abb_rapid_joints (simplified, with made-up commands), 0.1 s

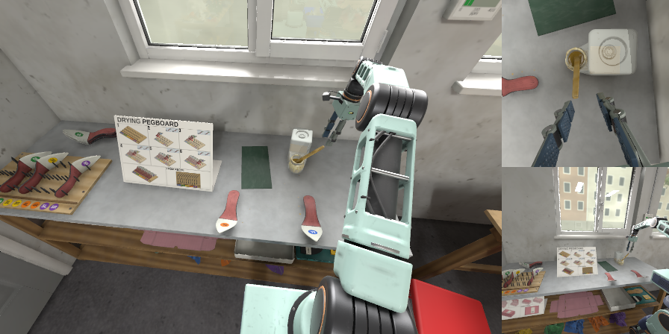R joints 14 62 2 44 6 77 68, 688 -114 199, -1 15 -99, 99 13 0, 46. Torso joints 409. Base. Head 6 49. Camera -2 143 763, 66 7 -75, 10 -99 0
MoveAbsJ [14.1,62.3,2.4,43.9,6.1,76.5,68.1], v10, fine, tool0;
g_MoveTo 46.0;
Set_torso [409.4];
Set_base [0.0,0.0,0.0];
Set_head [5.8,48.8];

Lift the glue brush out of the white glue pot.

Set_base [0.0,0.1,0.0];
Set_head [5.6,48.7];
